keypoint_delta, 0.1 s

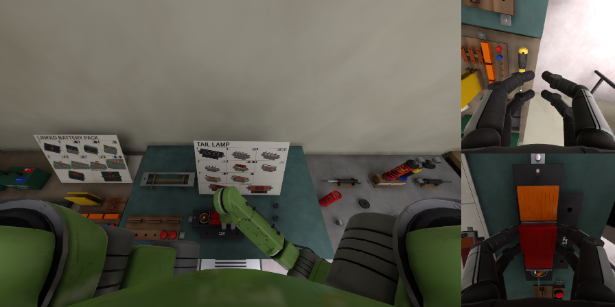R -9 756 152, 0 100 0, 1 0 -100, 53, tips 19 -35 146, 18 35 146, -18 34 146, -18 -35 146. L -587 693 -11, -15 99 0, 14 3 -99, 10, tips 18 13 146, 18 -13 146, -18 -13 146, -18 13 146. Base. Head 0 57. Camera 817, 0 84 55, 100 0 0

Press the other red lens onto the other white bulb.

R500505500500501484500501514t500528491i500460485m500461485r500540485 L500500500500500504501500495t500500500i500500500m500501500r500500500 E500499
